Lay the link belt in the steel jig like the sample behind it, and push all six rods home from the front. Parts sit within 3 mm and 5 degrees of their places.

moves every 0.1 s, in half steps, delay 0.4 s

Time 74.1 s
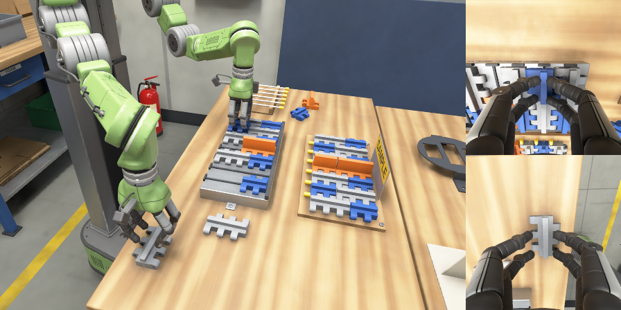C535 R461636361500600500403500524033t519476646i518524647m482524646r482476646e419567426 L509632471499600498526502597007t519512645i518488645m482484647r482513645e461587530

hold
R496514509t500502500i500497500m500498500r500502500 L499498502500502500500t500494498i500509496m500516493r500490496
R494530513t500504500i500495500m500496500r500504500 Lt500498499i500503499m500505498r500497499
R495534511i500495500m500496500r500504500 L498498504500500500500t500501500i500499500m500499500r500501500
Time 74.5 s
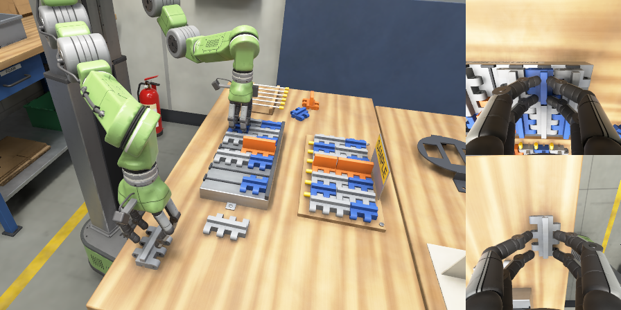C535 R461636361500600500403500524033t519476646i518524647m482524646r482476646e419567426 L509634471499600498526502597007t519512645i518489645m482484647r482513645e461588530

R498526504t500504500i500495500m500496500r500504500 L498496504t500501500i500499500m500498500r500501500
R498516504t500504500i500495500m500496500r500504500 L499484502t500502500i500498500m500498500r500502500
Rt500504500i500495500m500496500r500504500 L499472502t500502500i500498500m500497500r500503500
Rt500504500i500495500m500496500r500504500 L499468502t500506500i500494500m500494500r500506500
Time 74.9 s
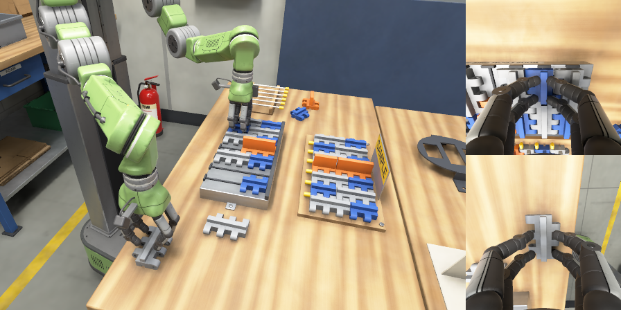C535 R460640362500600500403499524027t519479646i518521647m482521646r482479646e419569427 L509634471499600498527502596008t519512645i518488645m482484647r482513645e461588530

Rt500504500i500495500m500496500r500499500 L499468502t500508501i500492501m500493500r500508501
Rt500504500i500501500m500496500 L499480502t500507501i500492501
Rt500499500m500496500 Lt500505501
Rt500502499i500495498m500496499r500505499 Lm500500499
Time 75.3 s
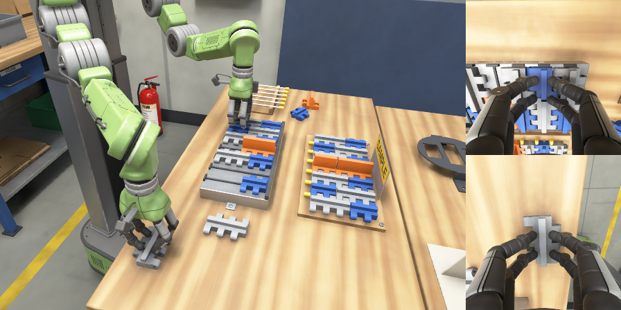C535 R460643362500600500403500524017t519483646i518516647m482517646r482483646e419570427 L509630471499600498527502596013t519515646i518485646m482482647r482516645e461587530

Rt500506498i500489497m500491497r500511497 Lr500502500
Rt500506498i500491497m500493497r500509497 Li500499500
Ri500493498m500492497r500508498
R498498504t500506498i500491497m500493498r500507498 L501496503
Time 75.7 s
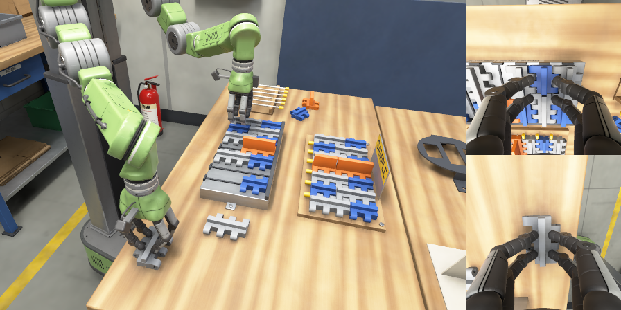C535 R460643362500600500403500524015t519485646i518515646m482515647r482482646e419570427 L509626471499600498527502596029t519523647i518477646m482475647r482522646e461585529

R498478504t500507498i500489496m500492497r500508497 L505478507500496500500
R500452504500502500500t500508497i500488495m500491496r500510496 L516462517500490500500
R502432505t500509496i500487494m500490495r500511495 L542466537500478500500
R504424511500506500500t500510496i500486494m500489495r500512495e503488499 L566480555500466500500e529480510
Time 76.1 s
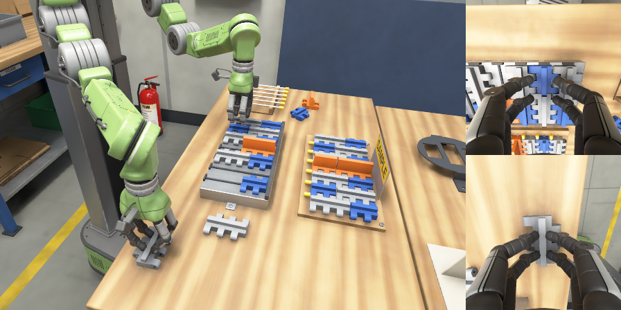C535 R460643362500600500403500524009t519487646i518511645m482512645r482487645e419570427 L509626471499600498527502596031t519524647i518476646m482476646r482524646e461585529

R517420524500520500500 L581490567500458500500e536482513
R529426537500534500500 L587498572502454501500
R539446551500548500500 L589500573503452499500
R547466562502558501500i500485493r500512495 L589500572501452498500
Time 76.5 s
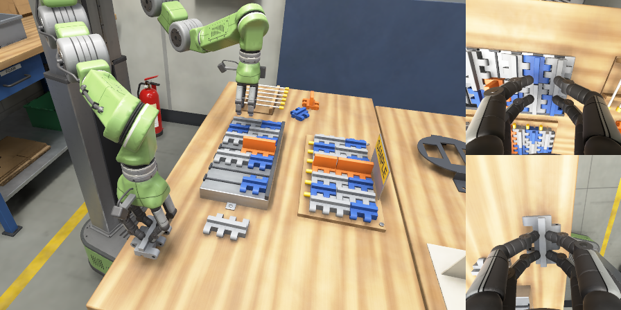C535 R460632363500600500403500525008t519487646i518510645m482511645r482487645e418568428 L516620476499600498515502599031t519524647i518476646m482476646r482524646e464582530

R552484566502560501500 L589498572501454498500
R552492566502560501500e518498527 L587498572503454499500e530496506
R549498567501562498500e516496526 L583500571503454499500
R549498567501562498500e518508522 L582504568501456498500e535492506
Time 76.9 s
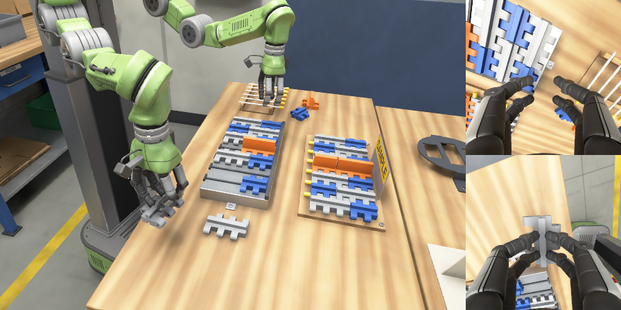C535 R467619372500600499415501552008t519487646i518510645m482511645r482488645e420566432 L535620492499600499479501598031t519524647i518476646m482476646r482524646e472579533

R549498567502562501500 L573518559501462498500
R550498565500562500500 L559532547501468498500
R551502563501560498500 L539542533501478498500
R549506563503560499500 L520550519501488498500
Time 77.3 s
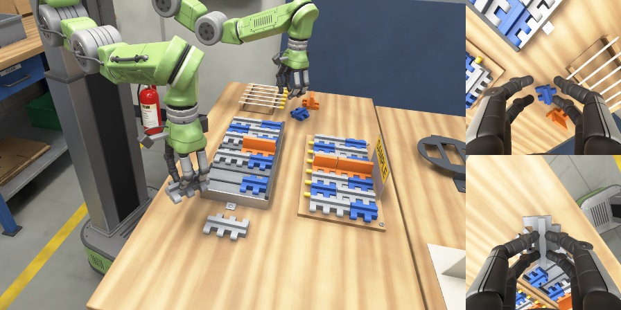C535 R479618386500600500448500585007t519487646i518510645m482511645r482488645e423566438 L555620507499600500446500584031t519524647i518476646m482476646r482524646e484577536

R544516560500558500500 L507548508
R537528552500550500500 L499538502499500497500
R521534533501532498500 L496520500
R508532515501514498500 L496506500
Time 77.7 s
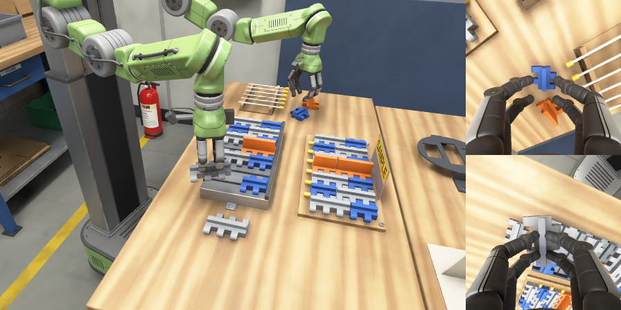C535 R491618400500600500492500600007t519487646i518510645m482511645r482488645e427570443 L567628517499600500430499571031t519524647i518476646m482476646r482524646e493576539

R502520505
hold
R497500501501500498500
hold
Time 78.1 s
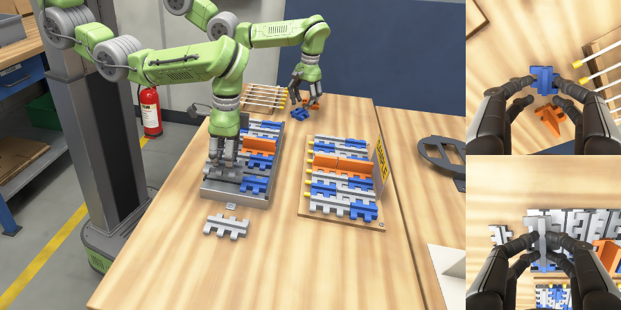C535 R498625410499600500523500597007t519487646i518510645m482511645r482488645e431574447 L567636517500600500429500570031t519524647i518476646m482476646r482524646e493578539

hold
hold
hold
R496498498
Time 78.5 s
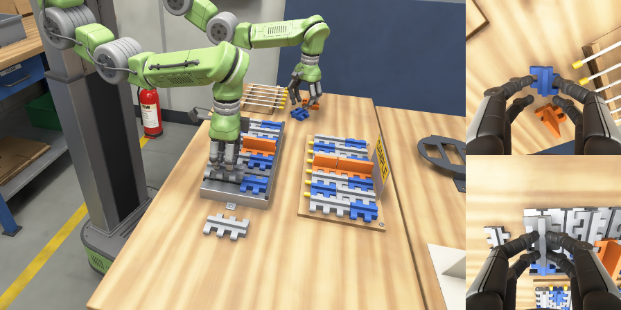C535 R498627410500600500524500597007t519487646i518510645m482511645r482488645e431576447 L567636517500600500429500571031t519524647i518476646m482476646r482524646e493578539

R495498497 L496496498
hold
L497498501
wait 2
R497504501498502504500
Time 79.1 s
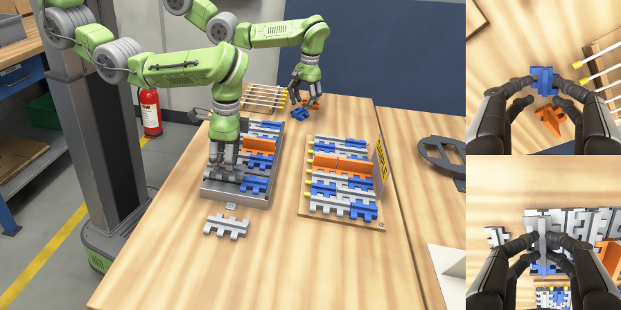C535 R498627410500600500523500597007t519487646i518510645m482511645r482488645e431576447 L567635517500600500429500571031t519524647i518476646m482476646r482524646e493578539

R496512503499504506500t500510495i500484492m500490496
R498516504
R499518502
R497516501
R496516500
R497514501
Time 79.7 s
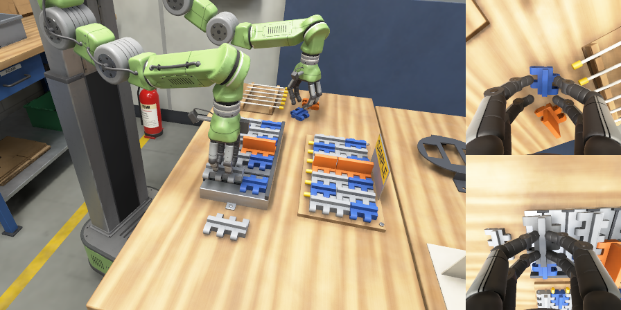C535 R498628410497600500525501597007t519487646i518510645m482511645r482488645e432576447 L567635517500600500429500571031t519524647i518476646m482476646r482524646e493578539

R497512501
hold
hold
hold
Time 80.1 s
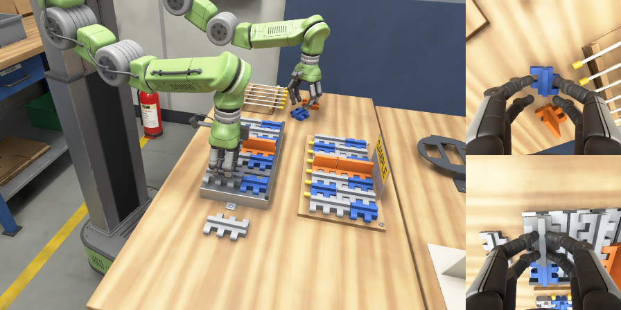C535 R498632410497600500525501597007t519487646i518510645m482511645r482488645e432577447 L567636517500600500429500571031t519524647i518476646m482476646r482524646e493578539

Rt500508497i500488495m500493498r500509497 L496514503t500497500i500502500m500502500r500498500
Rt500503499i500496498m500497499r500503499 L496532507t500495500i500505500m500504500r500496500
Rt500499500i500501500m500501500r500499500 L496536507t500495500m500504500
R498496499t500499500i500501500m500501500r500499500 L496530503t500495500i500505500m500504500r500496500
